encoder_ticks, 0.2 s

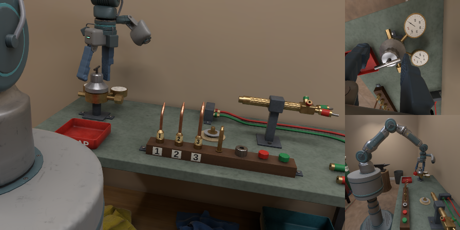R joints 17 45 85 0 49 126, 637 -181 129, 1 0 -100, 60 -80 0, 72. Torso joints 247. Camera -398 -164 404, 91 -22 -36, -20 -98 9
2238,2562,3015,2053,2610,3483,72,247

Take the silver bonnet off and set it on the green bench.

2240,2545,3048,2048,2593,3797,72,247
